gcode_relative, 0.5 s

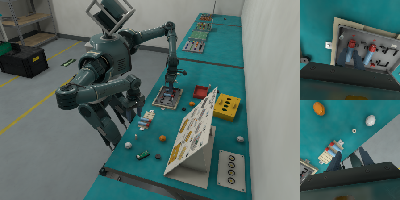R 300 -295 109, 1 -1 -100, -52 -86 0, 55. L 391 162 29, 1 -1 -100, 0 -100 1, 22. Base. Camera 644 -1100 826, -25 78 -57, 95 32 2

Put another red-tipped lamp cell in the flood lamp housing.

T1 G91 G1 X25.8 Y83.0 Z-46.1 A-0.4 B0.0 C23.4 S29.3
T2 G91 G1 X-13.7 Y24.8 Z44.1 A0.0 B0.0 C10.3 S21.6
